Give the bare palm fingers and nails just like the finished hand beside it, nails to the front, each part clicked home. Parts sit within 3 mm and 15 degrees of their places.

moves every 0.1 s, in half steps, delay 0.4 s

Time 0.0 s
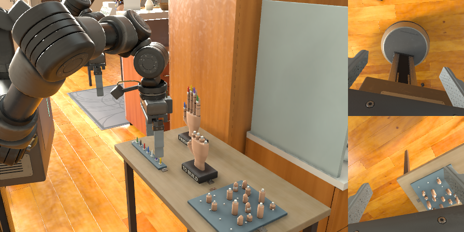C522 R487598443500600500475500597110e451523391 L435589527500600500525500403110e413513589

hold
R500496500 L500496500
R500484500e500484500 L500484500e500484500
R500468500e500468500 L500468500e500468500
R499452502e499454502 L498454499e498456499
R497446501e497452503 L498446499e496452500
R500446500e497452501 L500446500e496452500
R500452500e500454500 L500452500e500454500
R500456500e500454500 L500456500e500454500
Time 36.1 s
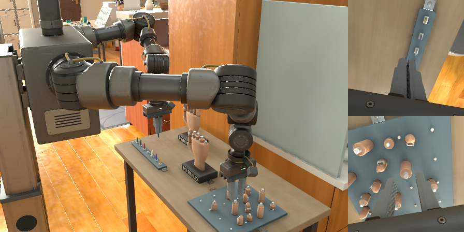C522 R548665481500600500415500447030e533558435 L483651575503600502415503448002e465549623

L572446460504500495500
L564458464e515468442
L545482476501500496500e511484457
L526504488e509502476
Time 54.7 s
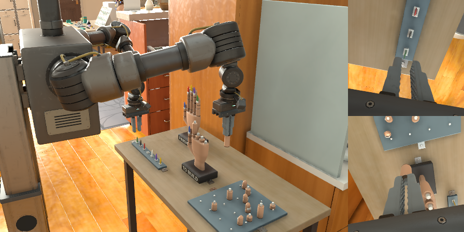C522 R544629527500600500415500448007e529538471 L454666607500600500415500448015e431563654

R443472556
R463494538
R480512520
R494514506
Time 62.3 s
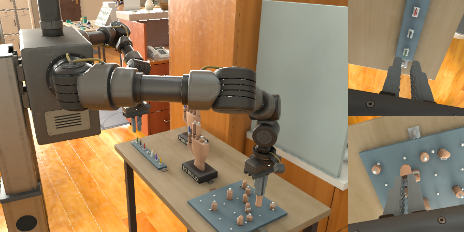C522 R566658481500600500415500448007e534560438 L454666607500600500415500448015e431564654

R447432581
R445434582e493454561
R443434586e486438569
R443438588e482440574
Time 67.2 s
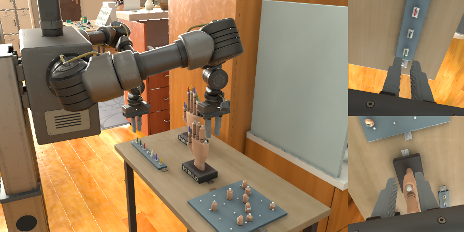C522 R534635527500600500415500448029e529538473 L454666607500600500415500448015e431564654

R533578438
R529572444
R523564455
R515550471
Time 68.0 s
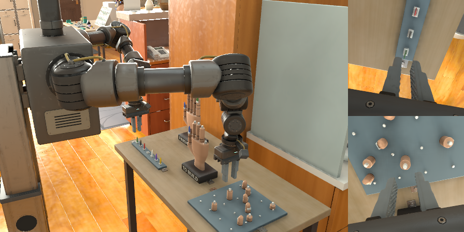C522 R546664503500600500415500448029e534557455 L454666607500600500415500448015e431564654

hold
hold
R500514500
R498528499
R498530499
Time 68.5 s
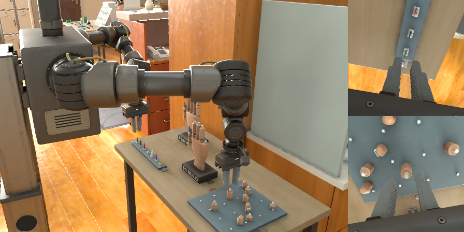C522 R547668502500600500415500448029e534561454 L454666607500600500415500448015e431564654

R500520500
R500510500
hold
hold
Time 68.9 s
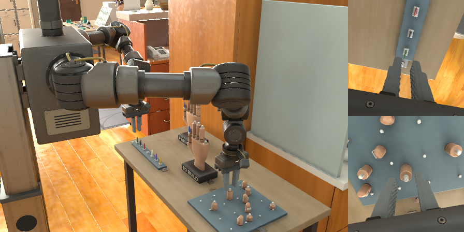C522 R547671501500600500415500448029e534562455 L454666607500600500415500448015e431564654

R500498500500500500471
hold
hold
hold
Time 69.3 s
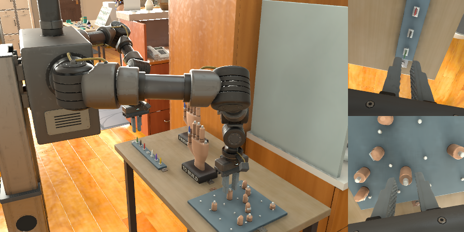C522 R547673501500600500415500448029e534565455 L454666607500600500415500448015e431564654

hold
hold
hold
hold
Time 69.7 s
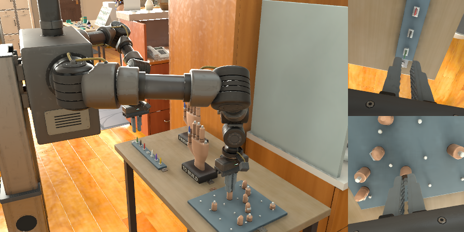C522 R547673502500600500415500448007e534564455 L454666607500600500415500448015e431564654

R495478507
R491452518
R484426532
R475416544
R473410552
R472410554
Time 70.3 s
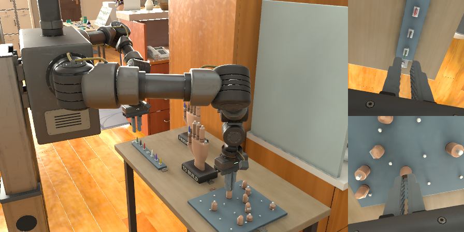C522 R546670502500600500415500448007e534564455 L454666607500600500415500448015e431564654

R471412556
R471414556e486442544
R471416557e484444545
R470416559e480442544
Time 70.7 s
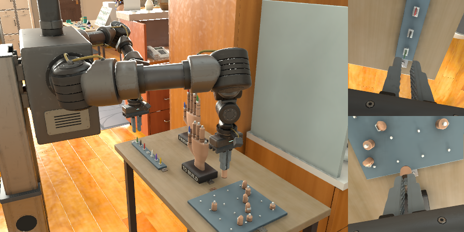C522 R542653511501600500415501448007e534554458 L454666607500600500415500448015e431564654

R470420559
R470422559
R471430556
R473442552
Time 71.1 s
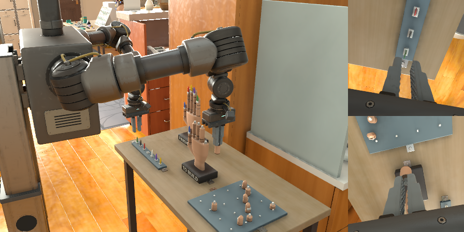C522 R536636523500600500415500448007e531542466 L454666607500600500415500448015e431563654

R480470537
R487496523
hold
R499504502
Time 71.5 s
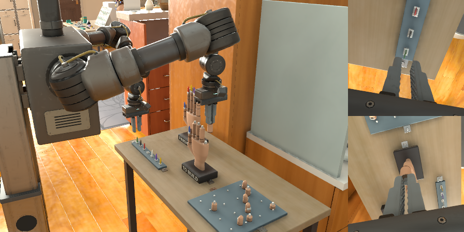C522 R530621535500600500415500448007e527532475 L454666607500600500415500448015e431564654

hold
hold
hold
R500524500
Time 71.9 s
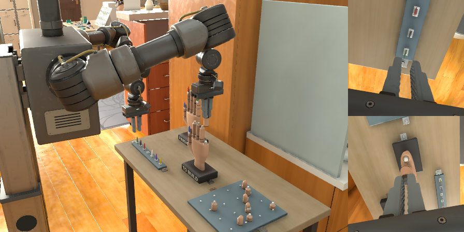C522 R528619539500600500415500448007e524531480 L454666607500600500415500448015e431564654

R503548499
R503562499
R500558500
R498548499
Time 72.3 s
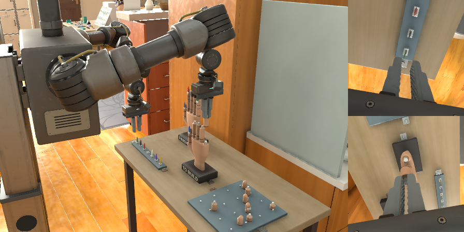C522 R527619539500600500415500448007e524531480 L454666607500600500415500448015e431564654

R500538500e504522508
R500534500e502516507
R500532500
R501528498
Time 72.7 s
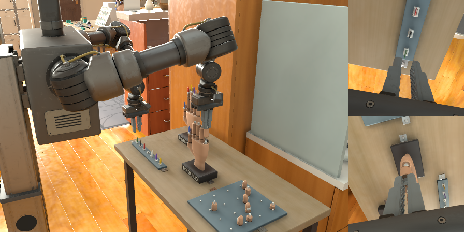C522 R528631539500600500415500448007e526538482 L454666607500600500415500448015e431564654

R501528498
R501524498
R501522498
R501512498
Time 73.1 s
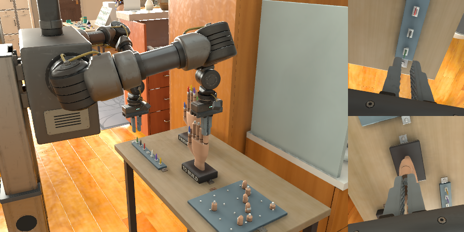C522 R528637539501600500415501448007e527542483 L454666607500600500415500448015e431564654

R501500498
R501498498
hold
hold
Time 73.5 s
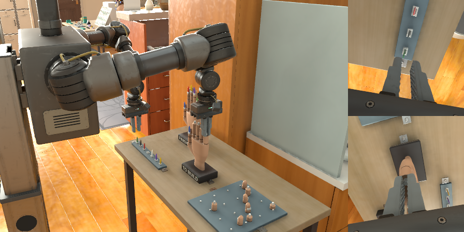C522 R528637539501600501415501448007e527543483 L453666607500600500415500448015e431564654

hold
hold
R501498498500500500517
hold
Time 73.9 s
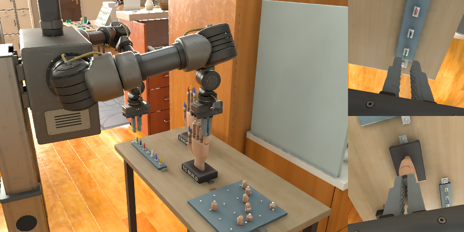C522 R528637539500600500415500448007e527543483 L454666607500600500415500448015e431564654

hold
hold
R503486499
R509464493
R527462472
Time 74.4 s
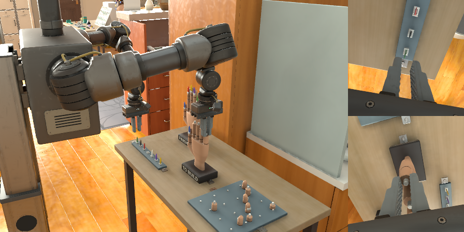C522 R528637539500600500415500448021e527543482 L454666607500600500415500448015e431563654

R556482446
R576514425500500500503
R582532421e517514440
R582546421498500499504
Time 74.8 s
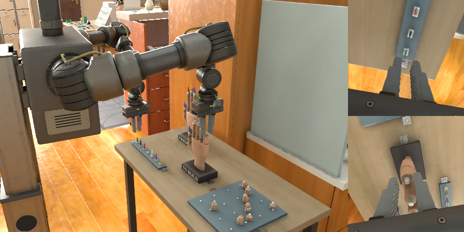C522 R529634538500600500415500448024e527541481 L454666608500600500415500448015e431563654

R578550426
R575554427500500500500
R575554429
R575558429
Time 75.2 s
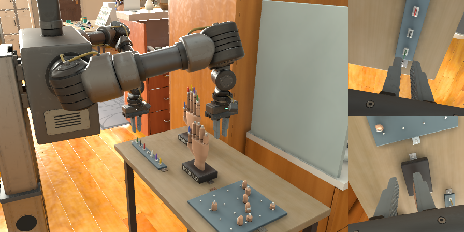C522 R542635525500600501415500448025e530540470 L454666607500600500415500448015e431564654

R575562429
R574564431499500497503
R571564434e502566488
R565566438e502574494
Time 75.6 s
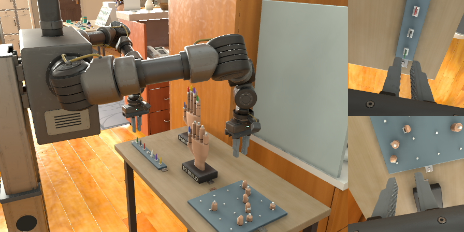C522 R557645511500600500415500448028e533548461 L454666607500600500415500448015e431564654

R554564445500500500500
R540556461
R523542483
R508528495
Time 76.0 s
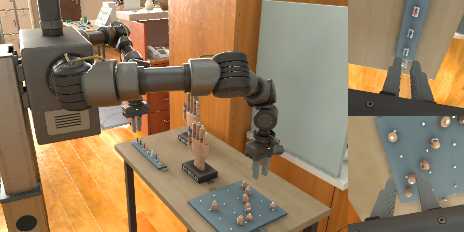C522 R572658497500600500415500448031e534558458 L454666607500600500415500448015e431564654

hold
hold
hold
hold
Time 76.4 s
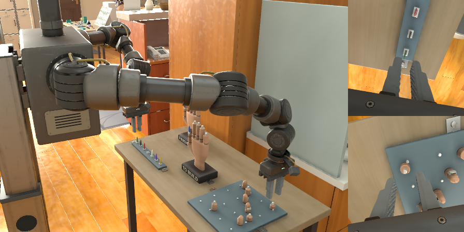C522 R581670488500600500415499448031e533570460 L454666607500600500415500448015e431564654

R500516500
R500532500
R498536499
R501524498
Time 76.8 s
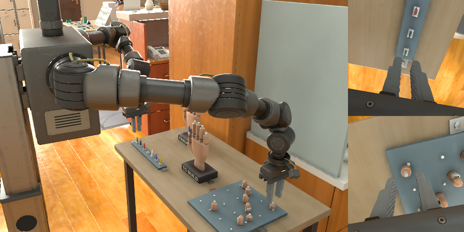C522 R581671488500600500415500448031e533572461 L454666607500600500415500448015e431564654

R500512500
hold
hold
R500500500500500500469
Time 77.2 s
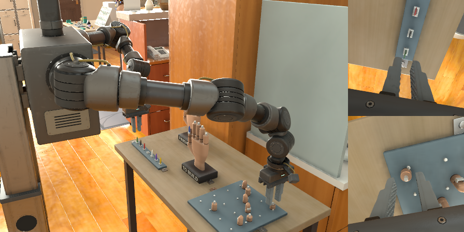C522 R581676488500600500415500448031e532576463 L454666607500600500415500448015e431564654

hold
hold
hold
hold
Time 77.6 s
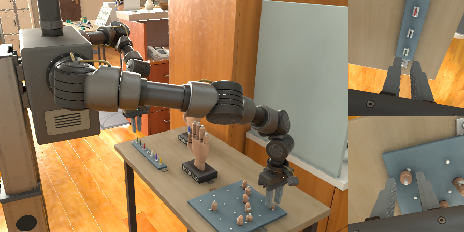C522 R581677488500600500415500448031e532577463 L454666607500600500415500448015e431564654

hold
hold
hold
R490474509
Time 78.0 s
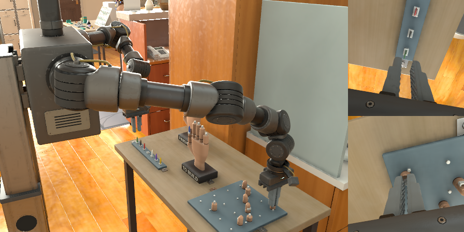C522 R581678488500600500415500448005e532577463 L454666607500600500415500448015e431564654

R480448520
R465426538
R447420551
R439418563
R437422567
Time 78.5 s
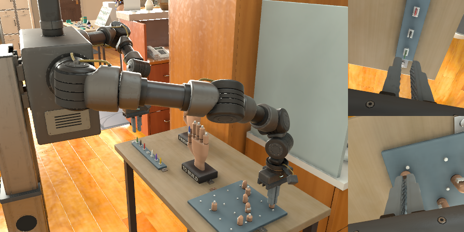C522 R580675489500600500415500448005e532576462 L454666607500600500415500448015e431564654

R435426568
R434426570
R434428570
R432430571e491446537
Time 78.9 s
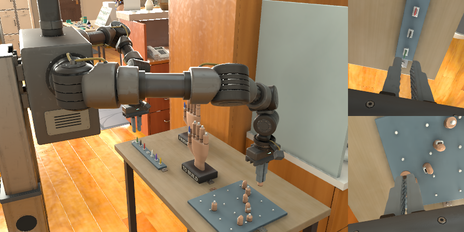C522 R570659500501600500415501448005e534563458 L454666607500600500415500448015e431564654

R432434569e487438542
R432432571e483442551
R431436573e478440554
R431438573e475444557
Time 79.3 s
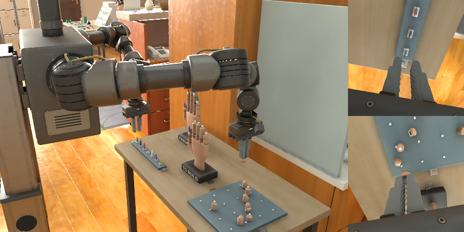C522 R557644514501600500415500448005e534554461 L454666607500600500415500448015e431564654

R431438573e471446557
R428438574e465446562
R428442576e459448566
R428446576e459458566
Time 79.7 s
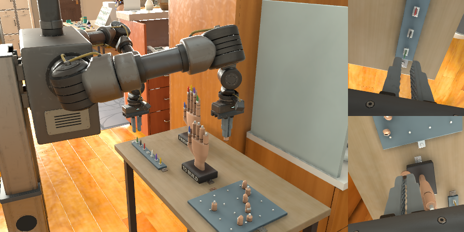C522 R543631528501600500415500448005e530542471 L454666607500600500415500448015e431564654

R432458571e462474563
R443472562e463478555
R462496541e470484540
R479510522e484492522
